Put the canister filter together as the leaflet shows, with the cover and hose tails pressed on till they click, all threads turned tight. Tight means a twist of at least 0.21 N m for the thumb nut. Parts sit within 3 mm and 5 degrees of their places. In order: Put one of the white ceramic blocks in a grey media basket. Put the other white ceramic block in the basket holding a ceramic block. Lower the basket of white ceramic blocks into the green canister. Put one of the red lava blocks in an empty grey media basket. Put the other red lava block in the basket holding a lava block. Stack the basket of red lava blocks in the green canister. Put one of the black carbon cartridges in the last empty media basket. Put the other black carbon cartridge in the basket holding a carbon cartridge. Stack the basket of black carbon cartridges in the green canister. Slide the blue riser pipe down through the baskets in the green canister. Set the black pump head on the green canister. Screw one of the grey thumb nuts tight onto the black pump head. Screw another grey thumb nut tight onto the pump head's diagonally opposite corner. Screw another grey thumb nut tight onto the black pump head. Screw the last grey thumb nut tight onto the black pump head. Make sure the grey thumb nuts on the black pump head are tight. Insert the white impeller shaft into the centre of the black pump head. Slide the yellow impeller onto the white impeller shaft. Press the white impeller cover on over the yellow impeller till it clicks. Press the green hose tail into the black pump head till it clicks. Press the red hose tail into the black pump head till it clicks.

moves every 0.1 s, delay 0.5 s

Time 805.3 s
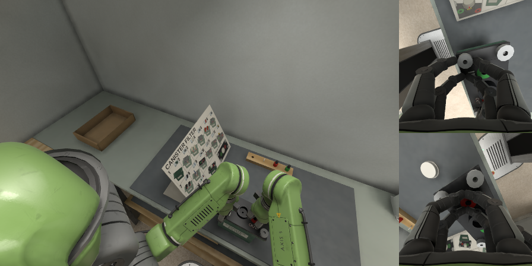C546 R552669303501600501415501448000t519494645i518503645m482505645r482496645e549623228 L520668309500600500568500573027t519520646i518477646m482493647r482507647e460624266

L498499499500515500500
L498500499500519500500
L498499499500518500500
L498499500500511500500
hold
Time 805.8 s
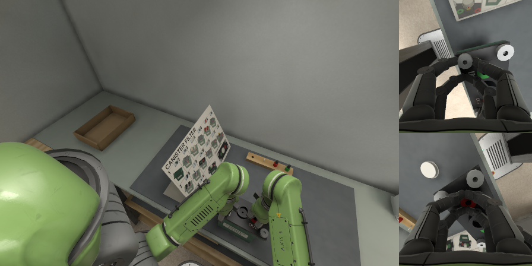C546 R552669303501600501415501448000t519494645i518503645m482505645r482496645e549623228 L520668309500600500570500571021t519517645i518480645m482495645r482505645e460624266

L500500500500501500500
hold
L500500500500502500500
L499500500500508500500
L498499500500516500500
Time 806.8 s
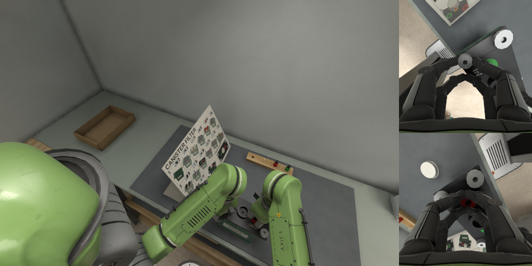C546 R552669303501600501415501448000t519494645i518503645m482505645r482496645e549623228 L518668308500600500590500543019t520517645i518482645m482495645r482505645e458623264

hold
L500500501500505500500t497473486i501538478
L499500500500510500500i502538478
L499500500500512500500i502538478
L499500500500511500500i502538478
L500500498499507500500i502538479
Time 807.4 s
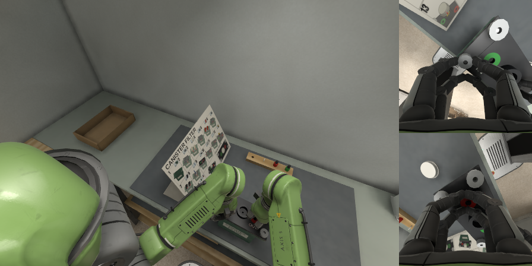C546 R552669303501600501415501448000t519494645i518503645m482505645r482496645e549623228 L518668308500600500597500524019t521517645i518481645m482495645r482505645e457621264

Li502537479
Li502537479
Li502537479
Lt499481491i502529486m500529482r500472482
Lt500493497i501511496m500511495r500489495
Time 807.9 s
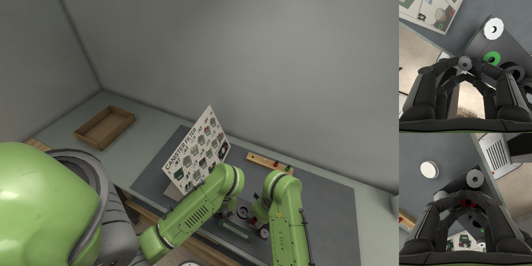C546 R553669303501600501415501448000t519494645i518503645m482505645r482496645e549623227 L517668308500600500600500510018t519516645i518482645m482495645r482505645e457621263

Lt500501500i500500501m500499500r500501500
Lt500501500i500499500
Lt500501500i500499500m500499500r500501500
Lt500501499i500499499m500499499r500501499
Lt499505500i500496500m500493500r500507500
Lt499509500i500493500m500486500r500514500
L500500500t499509501i500492500m500485501r500515501
Lt500503501i500496501r500511501
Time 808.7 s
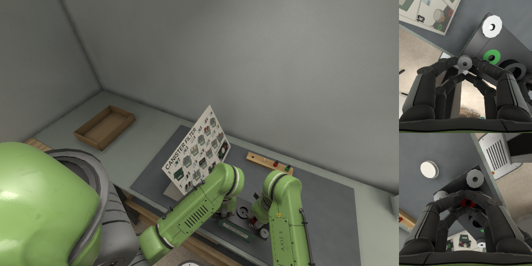C546 R553669303501600501415501448000t519494645i518503645m482505645r482496645e549623228 L517668308500600500600500507023t519518645i518479646m482493646r482507646e457620263

L500499501t500499501i500501501m500494501
L500493501t500497501i500504501
L500487501i500505500e502499502
L502485503500497500500i500503500e505501504
L504485506500492500500
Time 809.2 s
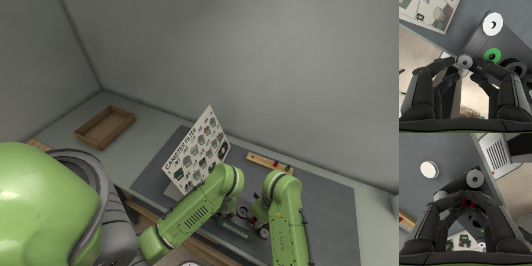C546 R552669303501600501415501448000t519494645i518503645m482505645r482496645e549623228 L517668308500600500600500507040t518527646i518472646m482480646r482520646e456620263

L508490512500483501500
L511497517500474501500
L514500521500468500500
L515501522500465500500e519504516
Re500500498 L515500523500464500500e519501516
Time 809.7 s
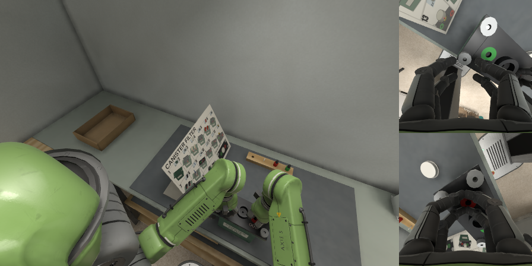C546 R552668303501600501415501448000t519494645i518503645m482505645r482496645e549623228 L517662308501600500599499511033t518525647i518475647m482476647r482524646e457619264

L515500522500465500500e518498516
L513500519500470500500e514499513
L509501514500477500500e511501510
L505500508501487500500
hold
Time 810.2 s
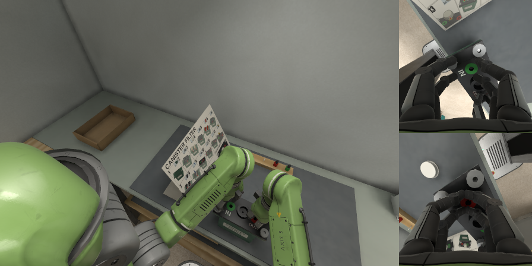C546 R552668303501600501415501448000t519494645i518503645m482505645r482496645e549623228 L524660318500600500580500560033t518525647i518476647m482476647r482524646e466620271

hold
L500500501
L500501501
L500505500500503499500
L499509499500506499500
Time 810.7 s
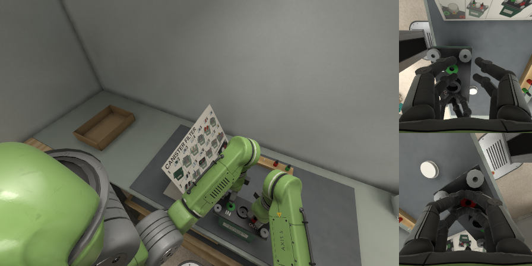C546 R552668303501600501415501448000t519494645i518503645m482505645r482496645e549622228 L529660325500600500548500588033t518525647i518476647m482476647r482524646e473620278

L499511500500507500500
L499512499500506500500
L500512499500506500500
L499510500500506500500
L500505500
L500502500
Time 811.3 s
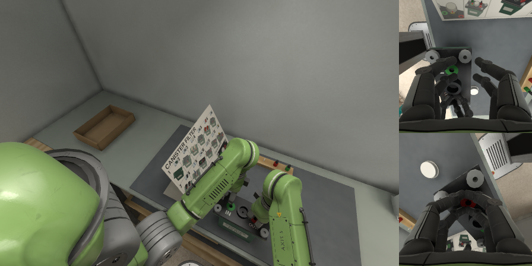C546 R552668303501600501415501448000t519494645i518503645m482505645r482496645e549622228 L529662325501600500552500585033t518525647i518476647m482476647r482524646e473621277

hold
hold
hold
L500501501t500496500i500503500m500503500r500498500
Lt500494500i500505500m500505500r500496500
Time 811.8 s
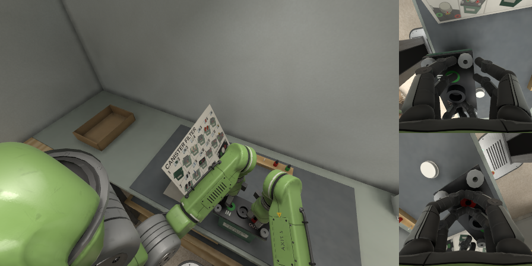C546 R552668303501600501415501448000t519494645i518503645m482505645r482496645e549622228 L528667325500600500560500580033t518525647i518476647m482476647r482524646e472623276

L500500501t500494500i500505500m500505500r500496500
Lt500494500i500505500m500505500r500496500
Lt500500499i500501500m500505500r500496500
Lt500500499m500505500r500496500
Lm500505500r500496500
Lm500505500r500496501
Lm500505500r500496501
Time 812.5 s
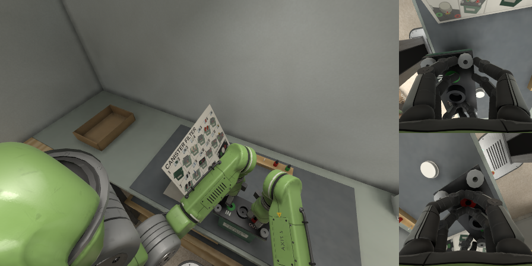C546 R552668303501600501415501448000t519494645i518503645m482505645r482496645e549622228 L528667325500600500560500580025t518520647i518479647m482480647r482520646e472624276

Lm500505500r500495500
Lm500505500r500494500
Lm500506500r500494500
Lr500494500
Lt500495499i500508498m500507497r500493497
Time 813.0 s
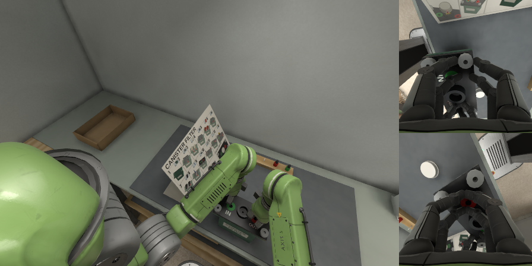C546 R552668303501600501415501448000t519494645i518503645m482505645r482496645e549622228 L528667325500600500560500580026t518521647i518479647m482488647r482515647e472624276

Lt500483493i500525490m500521487r500478487
Lt500473487i500538479m500534475r500466475
L500500501500501500500t500470484i500541475m500537471r500463471
L499500500500508500500i500541475r500463472
L498500499500516500500i500541476r500463473
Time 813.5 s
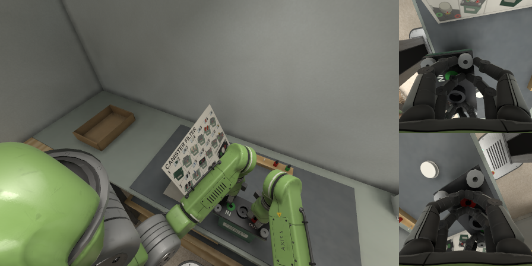C546 R552668303501600501415501448000t519494645i518503645m482505645r482496645e549622228 L528667325500600500560500580025t518520647i518479647m482494647r482507647e472624276

L498500498500520500500m500536473
L498500498500519500500
L499500498500512500500
L500500499
Lt499475488i500535481m500532478r500468478
Lt499473487i500537479m500534476r500466476
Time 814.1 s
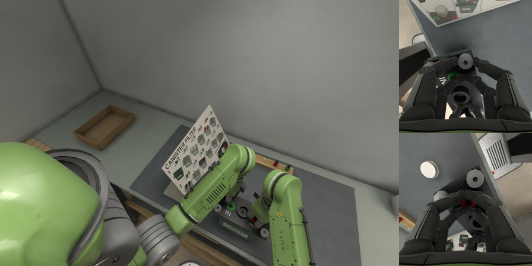C546 R552668303501600501415501448000t519494645i518503645m482505645r482496645e549622228 L528667324500600500571500570021t519518646i518481646m482496645r482505645e471623276

L500500500500502500500t500473486i500538478m500535474r500465475
L499500499500509500500t500472486i500539477m500536474r500464474
L498500499500516500500t500472485i500540476m500536473r500464473
L498500499500519500500r500463473
L498500499500518500500
L498500500500512500500
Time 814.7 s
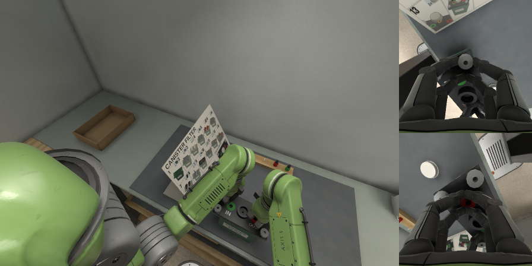C546 R552668303501600501415501448000t519494645i518503645m482505645r482496645e549622228 L527667324500600500581500559020t518518646i518482646m482496645r482505645e470622275

hold
L500500501
hold
L500500501500501500500
L499500500500506500500
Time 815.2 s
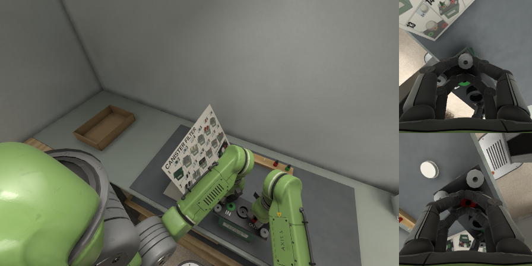C546 R552668303501600501415501448000t519494645i518503645m482505645r482496645e549622228 L526667323500600500593500536019t520517645i518482646m482496645r482505645e469621274

L499500500500511500500
L498500500500513500500i501540476
L498500500500512500500t498472486i501540476
L499500501500508500500i502540476
Li502540476
Li502540476
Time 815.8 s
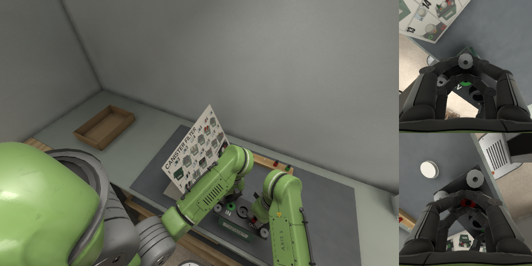C546 R552668303501600501415501448000t519494645i518503645m482505645r482496645e549622228 L526667323500600500595500530019t520517645i518482646m482496645r482505645e469621274

Li502540476
L500500500500503500500i502540476
L499500500500508500500i502540476
L498500500500513500500i503540476
L499500500500511500500i503540476
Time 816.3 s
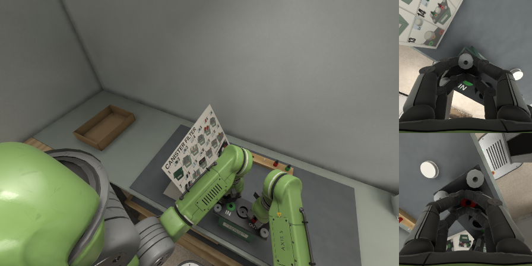C546 R552668303501600501415501448000t519494645i518503645m482505645r482496645e549622228 L525667323500600500599500516019t520518646i518482646m482496645r482505645e469620274

Li503540476
L500500501i503540476
Li503540476
Lt498478490i503532484m500529481r500471481
Lt499492497i501512496m500511495r500489495
Lt500501500i500500501m500499500r500501500
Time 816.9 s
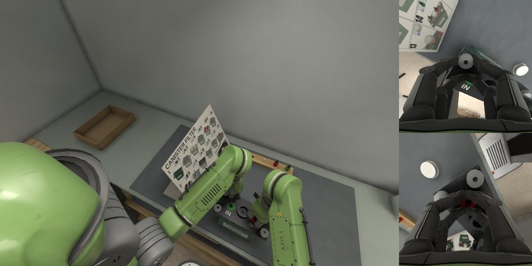C546 R552668303501600501415501448000t519494645i518503645m482505645r482496645e549622228 L525667323500600500600500504020t520518646i518482646m482496645r482505645e468619273

Lt500501500i500499500
Lt500502500i500499500m500499500r500501500
Li500499499m500499499r500501499
Lt500505500i500495499m500493500r500506500
Lt499507500i500493499m500485500r500514500
Li500494500m500484501r500514501
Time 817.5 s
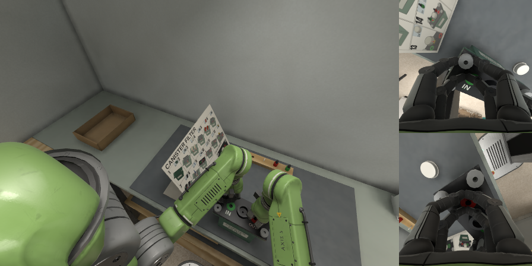C546 R552668303501600501415501448000t519494645i518503645m482505645r482496645e549622228 L525667323500600500600500503024t520520646i518480647m482494646r482507646e468619273

Lt499502501i500499501r500511501
L500499500t499498501i500502501
L500492500t499497500i500503500
L500486500500499500500
L500484499500495500500m500499500e502496501
L499486497500490500500e500499500
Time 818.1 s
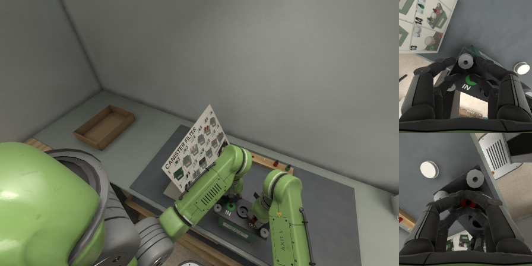C546 R552668303501600501415501448000t519494645i518503645m482505645r482496645e549622228 L525667323500600500600500502038t520527646i518473646m482482646r482519646e468619273

L498492493500483501500
L497497490499477501500
L496500488499469500500
L495501485500464500500
L495501484500462500500
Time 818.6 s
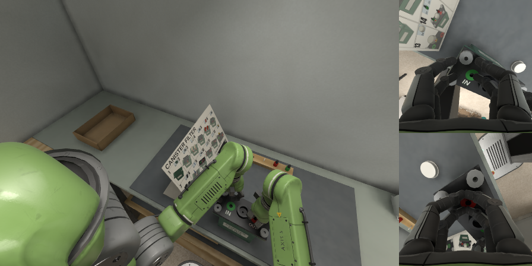C546 R552668303501600501415501448000t519494645i518503645m482505645r482496645e549622228 L525662323501600500600499505033t518525646i518475647m482476646r482524647e468617273

L496500484500462500500e491503492
L496500486499466501500e491498493
L497500490499474501500e493498495
L498501495499485500500e496500497
Le498500499
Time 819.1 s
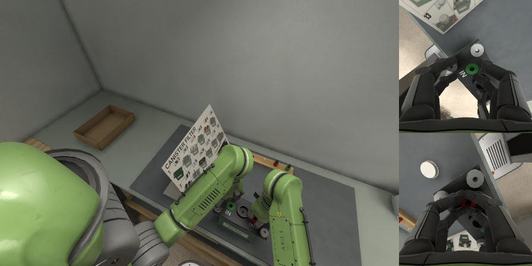C546 R552668303501600501415501448000t519494645i518503645m482505645r482496645e549622228 L523660316500600500586500551033t518525646i518476646m482476646r482524647e465620270

hold
hold
hold
L500505500500502500500
L500510500500505500500
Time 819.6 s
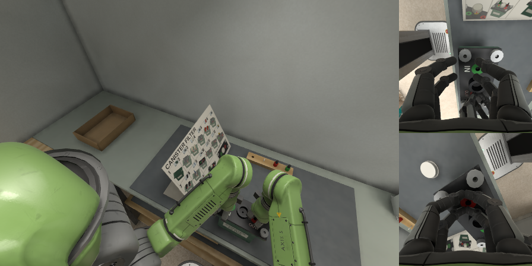C546 R552668303501600501415501448000t519494645i518503645m482505645r482496645e549622228 L521660310500600500548500588033t518525646i518476646m482476646r482524647e461621267

L500512500500506501500
L500512500501507501500
L500512499500506500500
L500510500500505500500
L500506500500503500500
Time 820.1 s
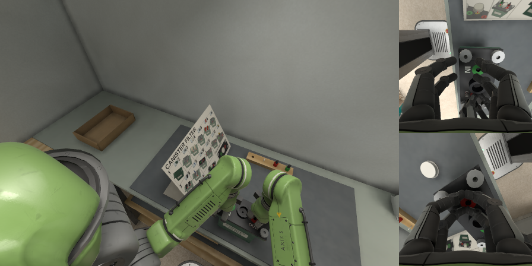C546 R552668303501600501415501448000t519494645i518503645m482505645r482496645e549622228 L520662310500600500549500587033t518525646i518476646m482476646r482524647e461621267

hold
hold
hold
hold
L501501501
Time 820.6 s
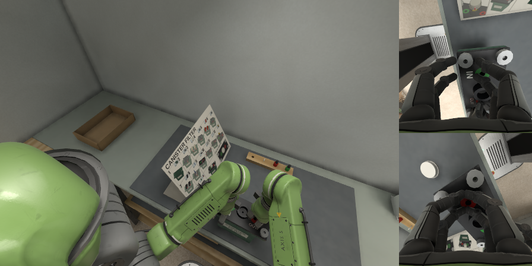C546 R552668303501600501415501448000t519494645i518503645m482505645r482496645e549622228 L520668309499600500558500581033t518525646i518476646m482476646r482524647e460624266

L500502501
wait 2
L500502501
L500502501500501500500t500498500i500503500m500502500r500498500
Lt500495500i500505500m500505500r500496500
hold
Lt500495500i500501500m500505500r500496500
Lt500495500m500505500r500496500
Lt500500501m500505500r500496500
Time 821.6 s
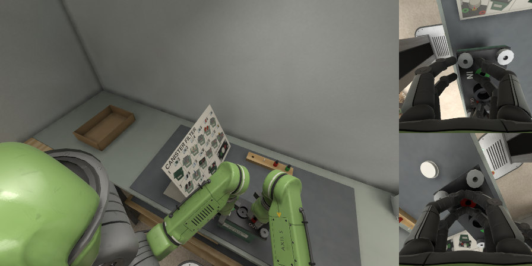C546 R552668303501600501415501448000t519494645i518503645m482505645r482496645e549622228 L520668309500600500559500581033t518525646i518476646m482476646r482524646e460625266

Lt500501500m500505500r500496500
Lm500505500r500496500
Lm500505500r500496500
Lm500499500r500496500
Lm500499499r500496500
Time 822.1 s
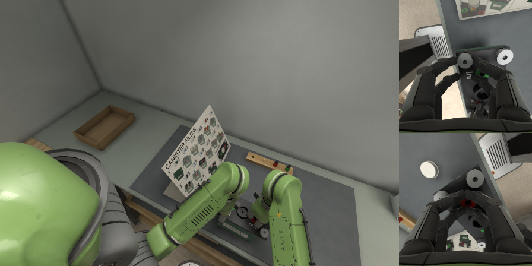C546 R552668303501600501415501448000t519494645i518503645m482505645r482496645e549622228 L520668310500600501559499581026t518519647i518478647m482483646r482519646e460625266

Lr500496500
Lr500496500
Lr500496500
Lr500496500
Lr500496500
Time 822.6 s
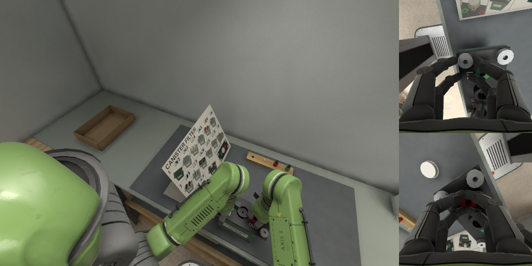C546 R552668303501600501415501448000t519494645i518503645m482505645r482496645e549622228 L520668309500600501559499580026t518520647i518478647m482486647r482513646e460625266

Lr500498500
Lt500489496i500517494m500515494r500486493
Lt500478490i500532485m500530484r500473482
Lt500470485i500541477m500537476r500466474
L500501501499501501500m500533478r500469476
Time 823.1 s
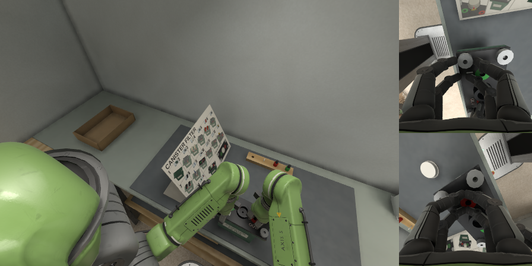C546 R552668303501600501415501448000t519494645i518503645m482505645r482496645e549622228 L520668309500600501559499581026t518520646i518478647m482485646r482507646e460625266

L499501500499508501500i500540477m500533478
L498501499500516500500
L497501499500520500500r500469477
L496501500500519500500
L497501501500512500500
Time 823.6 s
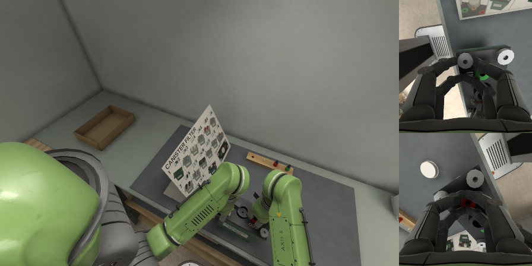C546 R552668303501600501415501448000t519494645i518503645m482505645r482496645e549622228 L520668309500600500559500580021t518518646i518480646m482492644r482501643e460625266

hold
hold
L498501500500509500500
L497501500500517500500
L497501500500520500500
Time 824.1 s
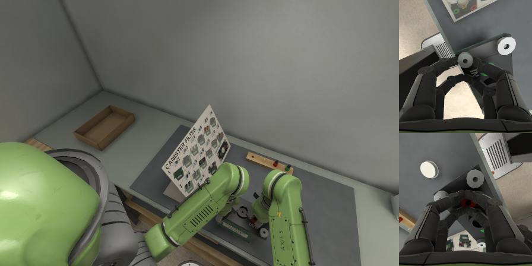C546 R552668303501600501415501448000t519494645i518503645m482505645r482496645e549622228 L519668308499600500579501561020t519517645i518481646m482492644r482501643e459623266

L497501499500518500500
L498501500500512500500
hold
L500501500
hold
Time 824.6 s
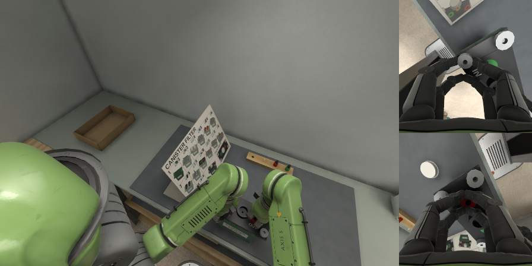C546 R552668303501600501415501448000t519494645i518503645m482505645r482496645e549622228 L519668308499600500588500547019t519517645i518481646m482492644r482501643e458622265

L500501500499502500500
L499501500499509500500
L498501499500515500500
L498501499500511500500
L500501500500505500500
Li501539478
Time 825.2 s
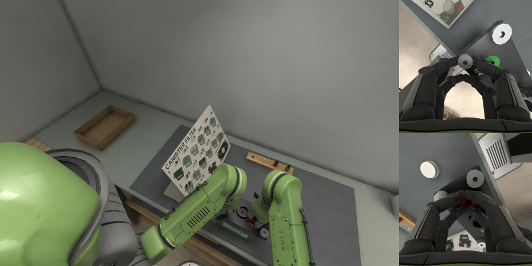C546 R552668303501600501415501448000t519494645i518503645m482505645r482496645e549622228 L518668308500600501594500534019t520517645i518482646m482492644r482501643e457621264

L500501500i502539478
R500509497m500461472r500539472 Lt498479490i501531485m500526485r500475484
R500502497t500520489i500471481m500470481r500530481 Lt499492497i501511496m500510496r500491495
R500494498t500507497i500490495m500489495r500511495 L500500500t500501500i500500501m500499500r500501500
R500483499t500491501i500511501m500509501r500490501 L500493500t500501500i500499500
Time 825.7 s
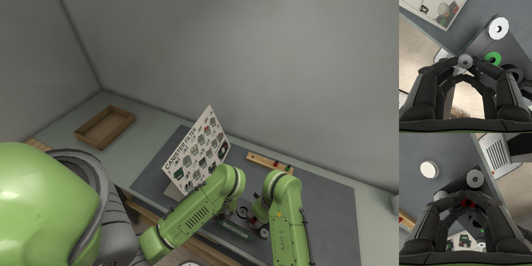C546 R552668303501600501415501448000t519494645i518503645m482505645r482496645e549622228 L517668308500600500598500521020t521517645i518481646m482492644r482501643e457621264

R500474500t500496501i500507501m500505501r500494501 L500485500t500502500i500499500m500499500r500501500
R503474499500503500500t500492501i500511501m500510501r500490501e500492502 L500477500i500499499m500499499r500501499e504492503
R508479500500507500500t500494501i500508501m500508501r500492501e500499503 L501473501500501499500t499506500i500495499m500493500r500507500e505494503
R521486503501515499500r500494500e503495508 L506472506502503495500i500496500m500490501r500515501e506500504
R535493506501525498500m500503500 L512472512505505491500t498503501i500498501m500490502r500518503e506503504
R545498509502533497500 L519466516509507487500m500493502
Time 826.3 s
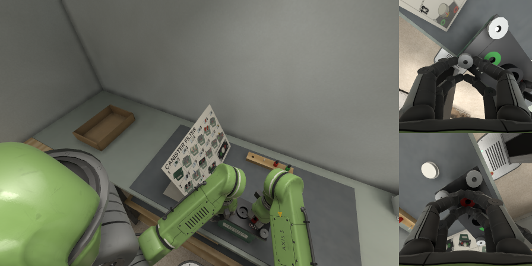C546 R552665302500600500415500448000t519492646i518505645m482506646r482494646e548620227 L517667307499600500598500520024t521519646i518479647m482490644r482503644e456620263

R551501510503537496500e509505515 L525458518513509484500m500495502r500508502e503501502
R555504511504538496500 L529454517516511483500m500497501
R556507511505538496500 L530453515517513483500
R557509512505535495500 L531455514519514484500r500501500
R557511513505530494500 L530460513520513486500
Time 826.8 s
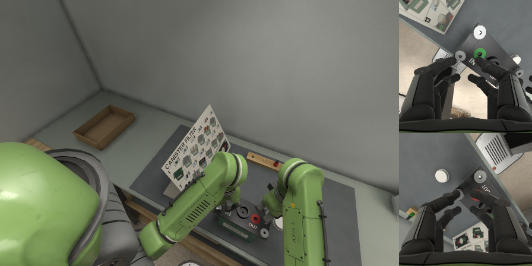C546 R561655304502600501405502469017t519483647i518517647m482517647r482483647e550617231 L520652310507600504598492516033t520524646i518475646m482481645r482516645e459618265

R558513513505526494500 L525469510517511489500
R558513513505523494500 L518479507512508493500
R558513513506522494500 L509489503507504496500
R557513513507521493500
R558513513507521493500
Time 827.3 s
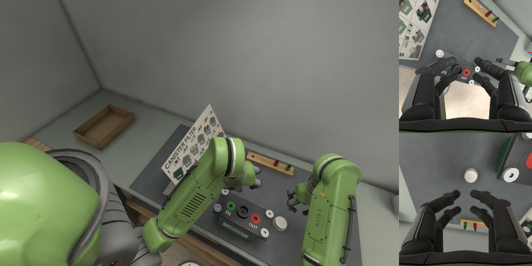C546 R591657310510599504407508536018t519483647i518517647m482517647r482483647e557621241 L536628320539588526592463488032t519524647i518476647m482476647r482523647e463619268

R558512514507521493500
R558511514508520494500
R557511514508518494500
R556511514508517493500
R553510513508516493500
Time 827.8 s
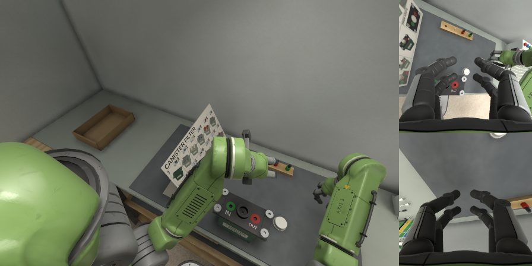C546 R623664317521597506433510574018t519483647i518517647m482517647r482483647e568625252 L545617324553577536585457469032t519524647i518476647m482476647r482524647e465622269

R541508511507512495500
R528505508505507496500
R513502504503503497500e506494504 L498499499e505505503
R503500501e502495502
Re500497501
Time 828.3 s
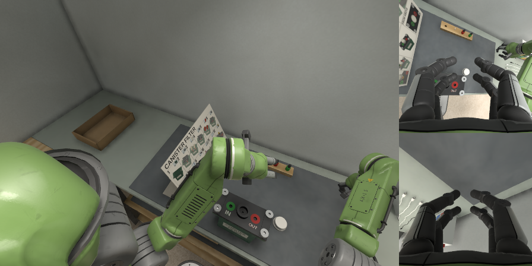C546 R655671324534594507465505594018t519483647i518517647m482517647r482483647e584621262 L545617324553577536585456469032t519524647i518476647m482476647r482524647e465622269

hold
hold
hold
R498499501
L498499499
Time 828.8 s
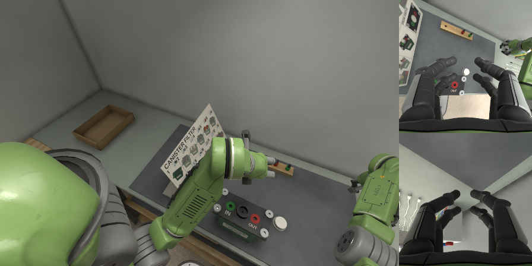C546 R669674328540591509478500598018t519483647i518517647m482517647r482483647e591615266 L545617323553577536585456469032t519524647i518476647m482476647r482524647e465623269

hold
hold
hold
B500502504
B499510516
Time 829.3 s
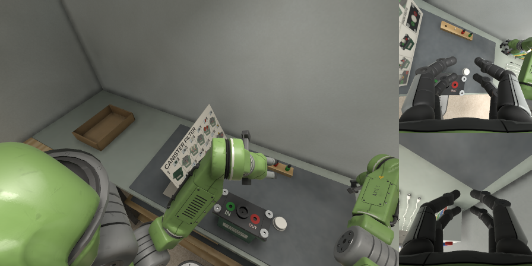C546 R669674328540591509478500597018t519483647i518517647m482517647r482483647e591615266 L545618324553577536585457469032t519524647i518476647m482476647r482524647e465623269

B498520533
L494499501 B497529549
B497535560
B496539565
B496540565
B496536561
